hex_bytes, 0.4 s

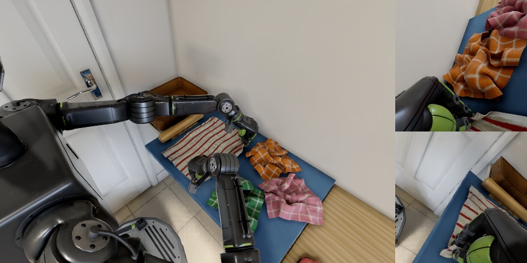R -28 646 374, 0 100 1, -67 -1 74, 0, tips 14 40 125, 22 52 126, 4 51 126, -13 47 121, -28 48 109. L 182 646 557, 1 100 4, -99 0 11, 0, tips 17 -38 125, 24 -50 125, 4 -46 125, -13 -47 122, -28 -49 110. Base. Camera 669, -3 72 69, 100 4 0

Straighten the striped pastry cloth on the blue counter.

7FE7FB7E7800800800EA27E165C87180F96C8517F39028377F38D38107F38D180C8007F97EE800800800F287E29AC87E8226A18597F270982A80071580C80074880D800800800
